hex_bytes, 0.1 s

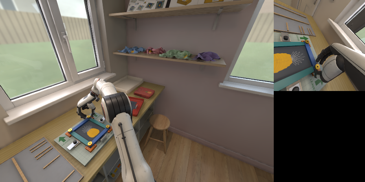R -389 585 642, 0 100 2, -98 0 -19, 37, tips 21 37 176, 34 95 178, 9 95 178, -14 57 94, -30 55 84. Base. Camera 1452, 0 49 87, 100 0 0

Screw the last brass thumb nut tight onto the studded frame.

8008008007F78046A4BB2800800800800800800800800800800800800800800800800800800
